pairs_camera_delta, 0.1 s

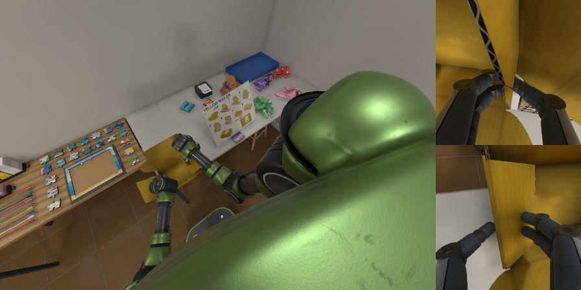R -163 96 937, -17 60 78, -78 40 -48, 36, tips 0 -27 145, 12 26 147, -12 26 147. L -341 203 898, -20 -9 98, -87 47 -13, 0, tips 0 7 143, 12 -8 146, -12 -5 147. Base. Camera 925, 0 -50 -86

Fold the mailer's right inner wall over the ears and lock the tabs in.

R: position x=-2 y=+4 z=+6 rotation rx=+4.0 ry=+4.3 rz=-2.5 grip=-1 thumb thumb_x=+0 thumb_y=+1 thumb_z=+0 index index_x=+0 index_y=+0 index_z=+0 middle middle_x=+0 middle_y=+0 middle_z=+0 | L: position x=-1 y=+2 z=+4 rotation rx=-0.6 ry=+0.2 rz=+0.0 thumb thumb_x=+0 thumb_y=-18 thumb_z=-9 index index_x=+0 index_y=+20 index_z=-11 middle middle_x=+0 middle_y=+16 middle_z=-8 | base forward=+0 left=+0 turn_left=+0.0
